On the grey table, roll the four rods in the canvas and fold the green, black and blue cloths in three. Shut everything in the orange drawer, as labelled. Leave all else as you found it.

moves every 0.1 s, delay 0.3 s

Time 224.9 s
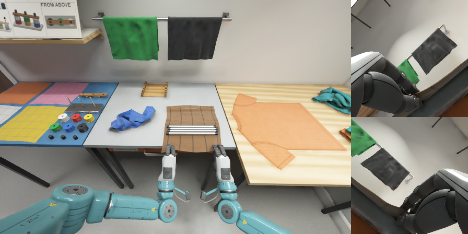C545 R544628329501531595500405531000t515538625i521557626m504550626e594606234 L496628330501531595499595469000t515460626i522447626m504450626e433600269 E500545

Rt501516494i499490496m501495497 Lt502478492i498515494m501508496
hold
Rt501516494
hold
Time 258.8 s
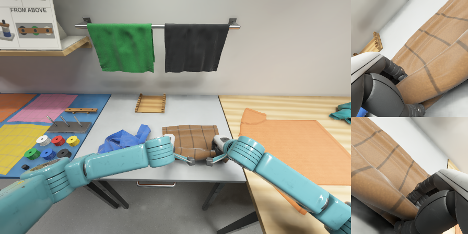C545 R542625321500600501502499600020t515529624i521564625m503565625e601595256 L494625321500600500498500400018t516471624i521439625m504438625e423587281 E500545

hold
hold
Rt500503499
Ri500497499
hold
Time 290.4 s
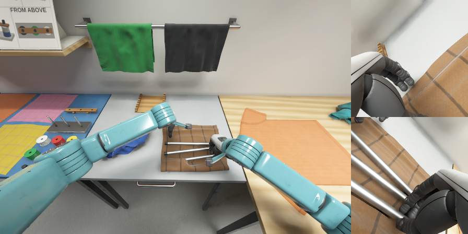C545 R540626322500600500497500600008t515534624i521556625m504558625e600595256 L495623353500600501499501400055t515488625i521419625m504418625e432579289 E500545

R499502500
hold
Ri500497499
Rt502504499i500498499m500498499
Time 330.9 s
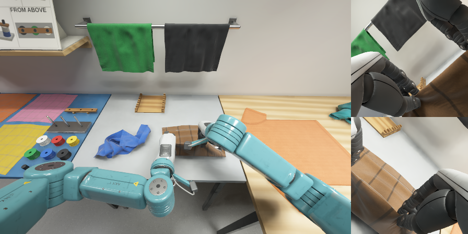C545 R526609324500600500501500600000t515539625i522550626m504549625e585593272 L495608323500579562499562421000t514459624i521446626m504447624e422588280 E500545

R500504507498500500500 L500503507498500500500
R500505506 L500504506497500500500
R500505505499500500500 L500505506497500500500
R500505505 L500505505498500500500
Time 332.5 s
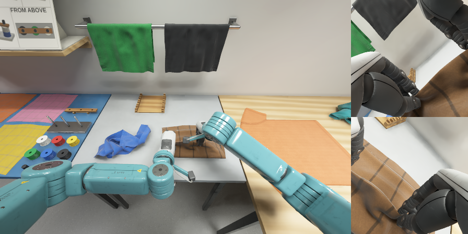C545 R526618331500600495501505600000t515539625i522550626m504549625e584593272 L495617330500585553499553415000t514459624i521446626m504447624e421588280 E500545

R500505495 L500505496502500500500e500501500
R500503497501500500500 L500503497
R500501499 L500501499
hold
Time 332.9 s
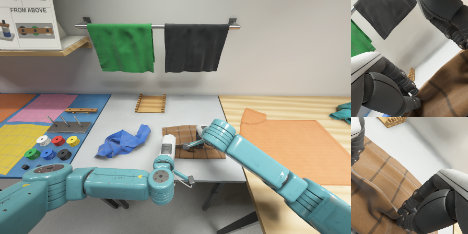C545 R526620329500600499501501600000t515539625i522550626m504549625e585595269 L495620328500583555499555417000t514459624i521446626m504447624e421590278 E500545

hold
R500496501 L500496501
R500493501 L500492501
R500491501 L500491501
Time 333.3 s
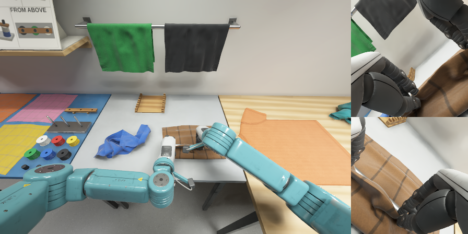C545 R526621328500600500501500600000t515539625i522550626m504549625e586596268 L495621327500583556499556417000t514459624i521446626m504447624e421589279 E500545

R500492501 L500491501
R500492501 L500491502499500499500
R500492502e501495506 L500492503
R499492503 L500492504500500500500
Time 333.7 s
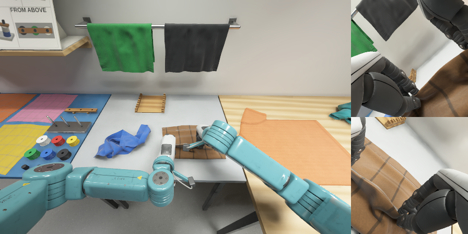C545 R526619328500600500501500600000t515539625i522550626m504549625e585595269 L495618328500583556499556417000t514459624i521446626m504447624e421589279 E500545

R500492504 L500492504
R500493505 L500493504
R500494505 L500495505
R500496506498500500500 L500496506
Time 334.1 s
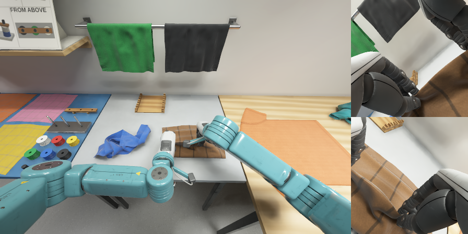C545 R526615329500600500501500600000t515539625i522550626m504549625e585593271 L495614329501583555499555417000t514459624i521446626m504447624e421588280 E500545

R500498507497500500500 L500497506499500500500
R500499507497500501500 L500499507
R500499507497500501500 L500500507499500500500e500495504
R500499507497500500500 L500499507498500500500
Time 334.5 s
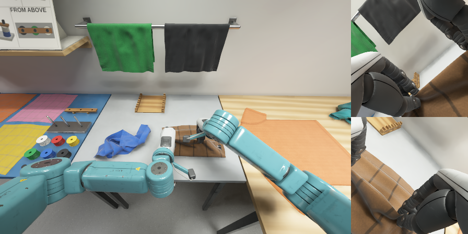C545 R526613331500600499501501600000t515539625i522550626m504549625e584592273 L495612331501583556499556417000t514459624i521446626m504447624e421586281 E500545

R500500507497500500500 L500499506
R500501507496500500500 L500500506499500500500
R500501507496500500500 L501501506499500500500
R500501507496500500500 L500501506499500500500
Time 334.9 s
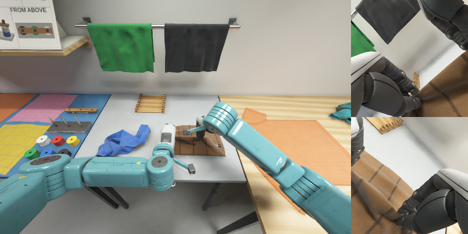C545 R526612334500600494501506600000t515539625i522550626m504549625e583590276 L495612334501584554499554416000t514459624i521446626m504447624e421585283 E500545

R500501506496500500500 L500501506499500500500
R500501506496500500500 L500502505
R500502506495500500500 L500502505499500500500
R501502506495500500500 L500502505
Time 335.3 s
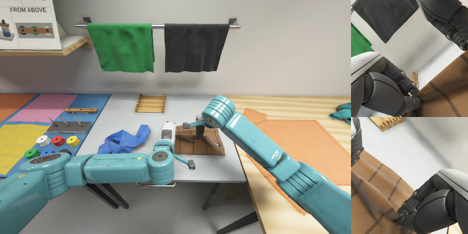C545 R526613337500599488501512599000t515539625i522550626m504549625e580589278 L495612336501585552499552415000t514459624i521446626m504447624e421584283 E500545

R500502506496500500500 L500502505499500500500
R500503506496500500500 L500502505
R500503505495500500500 L500502505499500500500
R500503505493500500500 L500503504
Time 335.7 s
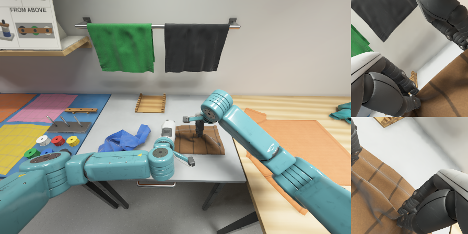C545 R526613339500598481501519598000t515539625i522550626m504549625e578587280 L495613339501586551499551414000t514459624i521446626m504447624e422584284 E500545

R500504505492500500500 L500504503498500500500
R500506504490500500500 L500505503
R500507504490500500500 L500505502498500500500
R500507503489500500500e493488510 L500506501
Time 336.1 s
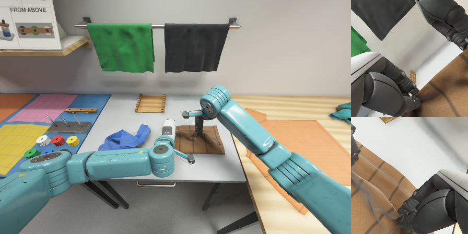C545 R526615341500596473501527596000t515539625i522550626m504549625e576585283 L495614341500587550499550413000t514459624i521446626m504447624e422584284 E500545

R500506503490500500500e497485511 L500506501499500500500
R500504502494500500500e498490507 L500504501499500500500
hold
hold
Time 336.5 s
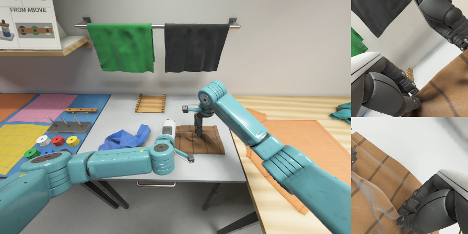C545 R526617342500591458501542591000t515539625i522550626m504549625e572581287 L496616341500588547499547412000t514459624i521446626m504447624e422584284 E500545

R500499500506500500500 L500500500501500500500
R501499499512501500500 L500500500503500500500
R501499498515501500500 L500500500504500500500
R500499498515500500500 L500500500504500500500
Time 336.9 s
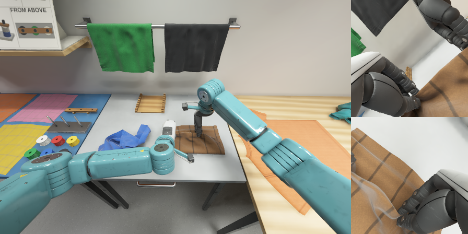C545 R526618343500588453501547588000t515539625i522550626m504549625e571579289 L496617342500588547499547412000t514459624i521446626m504447624e422584284 E500545

R500499498515500500500 L499501500503500500500
R500499498515500500500 L499501500503500500500
R500500498514500500500 L500501500504500500500e499499500
R500501497514500500500 L500501500504500500500
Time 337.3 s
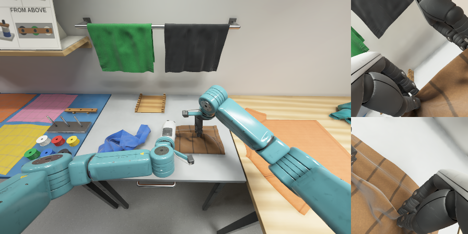C545 R526618343500596472502528596000t515539625i522550626m504549625e577583284 L496617342501586551499551414000t514459624i521446626m504447624e422585283 E500545

R500502497511500500500 L500502499505500500500
R500503497508500500500 L500505497505500500500
R499504496506500500500 L500504497505500500500
R500504495504500500500 L500503496504500499500
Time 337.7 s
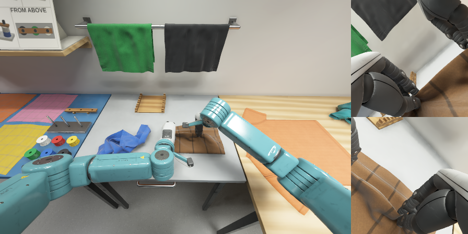C545 R526618343500600494502506600000t515539625i522550626m504549625e582588278 L495617342501583556499556417000t514459624i521446626m504447624e422585283 E500545

R500502494 L500503494
R500501494 L500502494
R500501494 L500501494
R500501493 L500501493
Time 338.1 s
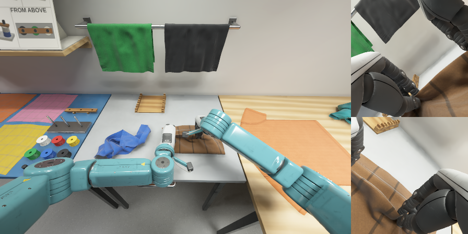C545 R526620341500600503502497600000t515539625i522550626m504549625e585590275 L495619341501579561499561421000t514459624i521446626m504447624e422587281 E500545

R500501493 L500501493
R500501494 L500501493
R500501494 L500501494
R500502493 L500502494
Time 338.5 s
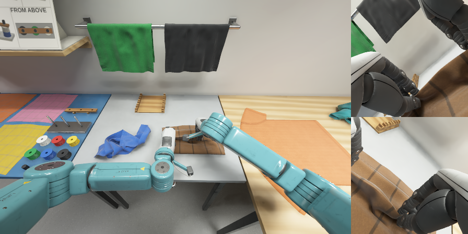C545 R526620339500600503502497600000t515539625i522550626m504549625e585591273 L495620338501579562499562421000t514459624i521446626m504447624e422588280 E500545

R500502493 L500502493
R500503494 L500502493
R500503494 L500502494e499500501
R500502494e504500499 L500502494
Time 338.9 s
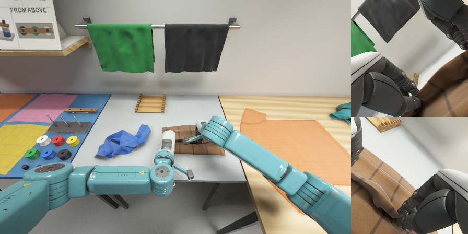C545 R526620336500600503502497600000t515539625i522550626m504549625e586592272 L495620335501579562499562421000t514459624i521446626m504447624e422589279 E500545

R500501496
hold
L500501500
hold
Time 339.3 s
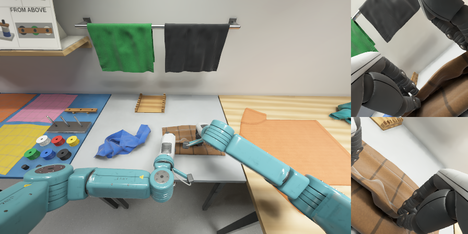C545 R526621333500600503502497600000t515539625i522550626m504549625e587593271 L495621332501579562499562421000t514459624i521446626m504447624e421590278 E500545

hold
hold
Rt501516495i498490496m500497498 Lt502487495i499509496m501502499
Rt501505497i499500499m500505499 L500499500500500501500t502498498i499501498m501496500
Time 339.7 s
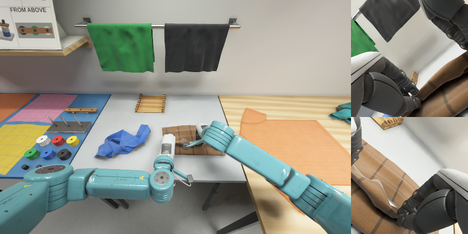C545 R526621333500600503502497600000t515539625i522550626m504549625e587592271 L495621332501579562499562421000t514459624i521446626m504447624e421590278 E500545

Rt500493499i500514501m500514500 Lt501510500i500491500m500489501
Rt501488500i500516501m500514500 Lt501514501i500488500m500488501
Rt501487501i500516500m500513501 L500499500t501515501i500488501m500491501
R500499500t500493500i500507499 Lt500508500i500494500m500496500
R500498500500499499500t500498500i500501499m500503500 L500498500t500502500
R500497500 L500497500
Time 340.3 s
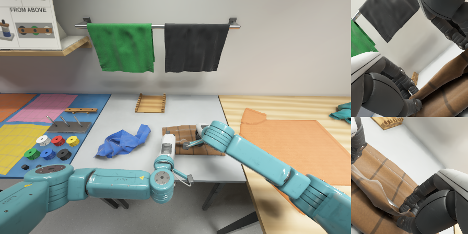C545 R526621333500600503502497600011t515534624i521560626m504560625e587592271 L495621332501579562499562421012t515466624i521439625m504438625e421590278 E500545

R501495500498500500500 L500495500498500500500
R503493500496500500500 L500493500495500500500
R504491501495500500500 L500490500494500500500
R505489501494500500500 L500489500493500501500
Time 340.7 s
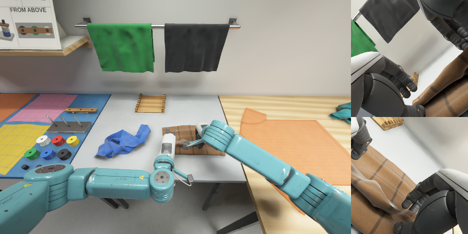C545 R526621333500600503501497600024t515527624i521567625m504566625e587592271 L495620332501579562499562421025t515473624i521433625m504434625e421590279 E500545

R507489503494500500500 L500489501493500501500
R509491503494500500500 L500490503492501500500
R513493505493500500500 L500493505491500500500
R516495506492500500500 L499495507490500500500
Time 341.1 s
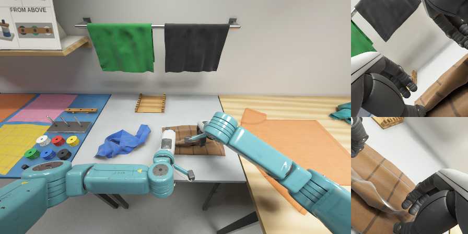C545 R527617333500600496501504600024t515527624i521566625m504566625e587590274 L495616332500584555499555416024t515473624i521433625m504434625e421588280 E500545

R519496507493500500500 L499496509489500500500e501489508
R520497508493500500500 L499496510489500500500e501489509
R521498508493500500500 L499497510489500500500e502491508
R519499507493500500500 L499498510490500500500
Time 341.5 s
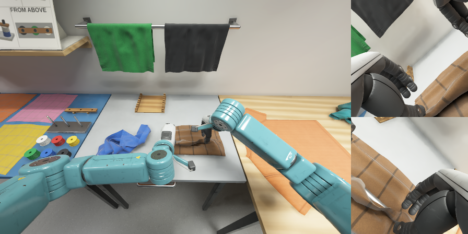C545 R533614334500599486501514599024t515527624i521566625m504566625e589587276 L495613333500590543498543410024t515473624i521433625m504434625e421585283 E500545

R512499505496500500500 L499498506494500500500
L500499502
hold
hold
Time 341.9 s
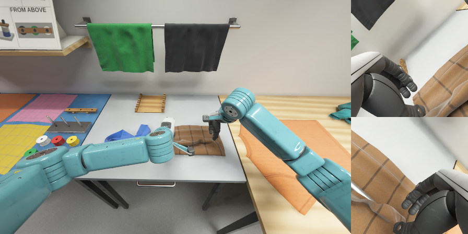C545 R541612337500597476501524597024t515527624i521566625m504566625e592583277 L495612337500596528498528404024t515473624i521433625m504434625e422581286 E500545

R500502506502500500500t500503500i500497500m500498500 L500503508493500500500t500497500i500502500m500503500
R500504513504500500500t500506500i500495500m500495500 L500506517486500500500t500494500i500504500m500505500
R500506516506500500500i500495500 L500506520483499500500t500495500i500505500
R500506515506501500500t500501500i500499500m500499500 L500505519483499500500i500505500m500503500
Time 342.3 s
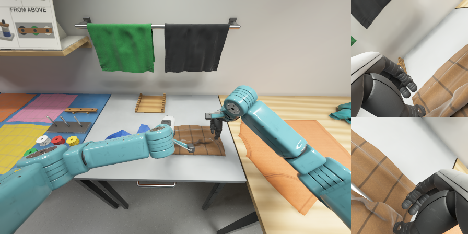C545 R542612338500597475501525597024t515527624i521566625m504566625e592583278 L495612338500597525498525403024t515472624i521433625m504434625e422581286 E500545

R500505515506501500500t500505499i500496499m500499500 L501504519483500500500t500496499i500502500
R499506514506500500500t500501500i500499500m500498500 L501505518485500500500t500499500i500501500m500501500
R499510510t500504499i500497499m500498499 L500509512490500500500
R499513504502500500500t500509497i500494498m500497498 L500513505496500500500
